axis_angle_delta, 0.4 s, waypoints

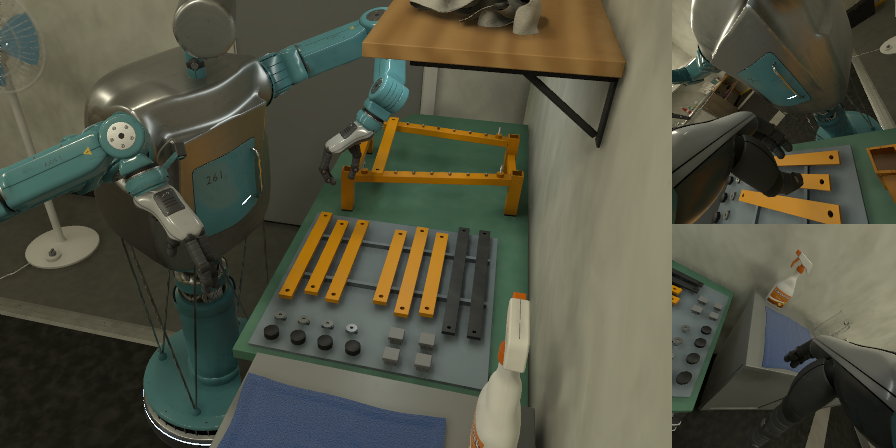R 401 -340 262, 0 0 -100, 98 -21 0, 96, tips 15 -12 123, 21 106 124, 4 106 125. L 341 181 162, 0 0 -100, 59 81 0, 33, tips 15 -23 125, 24 -71 126, 6 -71 125. Base. Camera 1017 -815 852, -47 68 -57, 82 57 -1

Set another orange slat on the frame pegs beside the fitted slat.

right position: 0.0 0.0 0.0; rotation: 0.77 -0.64 0.03 0.1; index: 0.0 0.0 0.0
left position: -0.1 -10.1 -4.9; rotation: -0.02 -0.01 -1.00 25.6; gripper: 3.3; thumb: 0.0 0.0 0.0; index: 0.0 0.0 0.0; middle: 0.0 0.0 0.0
base: 0.0 0.0 0.0
